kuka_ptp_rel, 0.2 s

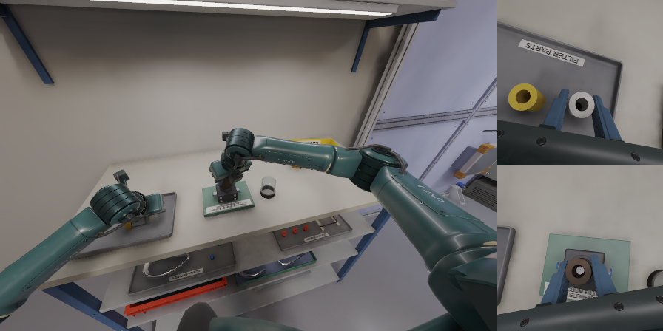R joints 80 29 -79 99 -121 77 51, 551 -52 89, 47 17 -86, 34 -94 0, 31. L joints 44 38 -50 116 -153 93 59, 520 186 40, 61 7 -79, 11 -99 0, 34. Torso joints 357. Camera 115 -22 452, 79 -20 -58, -25 -97 0

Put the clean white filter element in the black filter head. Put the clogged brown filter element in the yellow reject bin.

R: GRIP(22.8)
L: GRIP(22.6)
